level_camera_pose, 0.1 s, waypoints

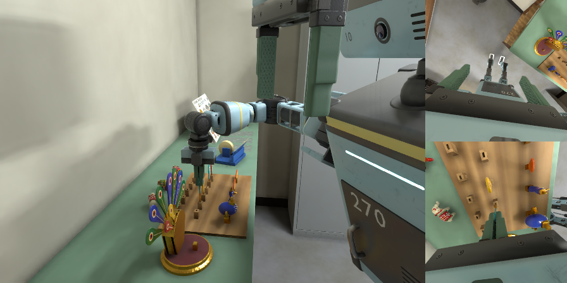R -49 410 896, 0 100 -1, 99 0 -16, 3. L 79 39 306, 0 100 0, -20 0 98, 110. Base. Camera 525, 0 28 96, 100 1 0
R488602474500600499599500484003 L520510327500600500480500598110 B500500500

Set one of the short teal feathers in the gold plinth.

R487592469501600500599499484000 L520510326500600500480500598110 B500501500
